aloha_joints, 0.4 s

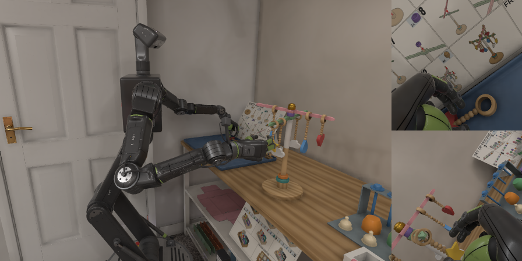R joints -16 38 31 115 93 -35 50, 462 -372 1101, 57 82 0, 82 -57 -7, 30, tips 15 24 125, 24 69 126, 6 69 125, -10 40 66, -22 39 59. L joints 46 44 -32 46 50 -47 4, 609 521 842, 1 0 -100, -97 -26 -1, 22, tips 15 -28 125, 24 -65 125, 6 -65 125, -10 -40 66, -22 -39 60. Torso joints 475. Base. Camera 100 -1243 1383, 13 96 -27, 99 -13 0
[0.795, 0.762, -0.552, 0.797, 0.871, -0.816, 0.064, 0.23, 0.015, -0.028, 0.125, 0.024, -0.065, 0.125, 0.006, -0.065, 0.125, -0.010, -0.040, 0.066, -0.022, -0.039, 0.060, -0.277, 0.668, 0.545, 1.999, 1.621, -0.608, 0.869, 0.31, 0.015, 0.024, 0.125, 0.024, 0.069, 0.126, 0.006, 0.069, 0.125, -0.010, 0.040, 0.066, -0.022, 0.039, 0.059, 0.475, 0.000, 0.000, 0.000]

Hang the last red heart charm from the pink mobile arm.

[0.782, 0.739, -0.549, 0.750, 0.876, -0.769, 0.037, 0.23, 0.015, -0.028, 0.125, 0.024, -0.065, 0.126, 0.006, -0.065, 0.125, -0.010, -0.040, 0.066, -0.021, -0.039, 0.060, -0.279, 0.666, 0.547, 2.002, 1.622, -0.608, 0.868, 0.32, 0.015, 0.025, 0.125, 0.024, 0.070, 0.125, 0.006, 0.069, 0.125, -0.010, 0.040, 0.065, -0.022, 0.039, 0.060, 0.475, 0.000, 0.000, 0.000]
